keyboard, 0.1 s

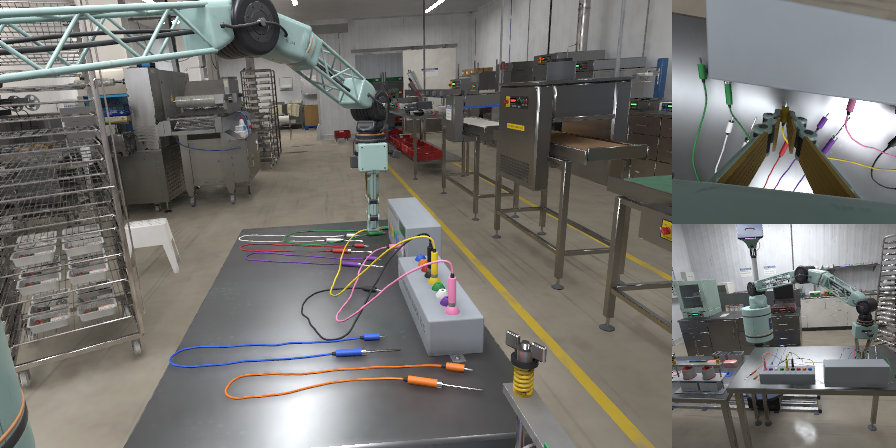R 87 391 1357, -1 100 -2, 4 -2 -100, 12. Base. Camera 473, -2 27 96, 100 6 0

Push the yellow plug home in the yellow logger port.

> d5 f3 w1 x12
